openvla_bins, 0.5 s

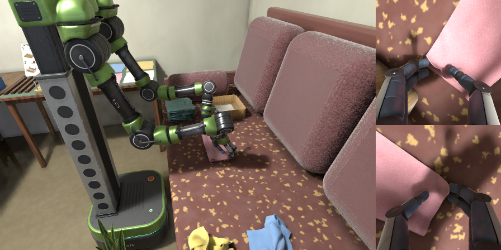R 193 138 1101, 41 71 58, 68 18 -71, 36, tips 0 -27 145, 12 26 147, -12 26 146. L 163 11 1300, 43 79 43, -77 57 -28, 36, tips 0 27 145, 12 -26 146, -12 -26 147. Base. Camera 1454, -5 -84 -55

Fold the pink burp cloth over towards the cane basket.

129 122 124 128 128 128 73 128 128 128 128 128 128 128 128 128 129 122 124 128 128 128 74 128 128 128 128 128 128 128 128 128 128 128 128
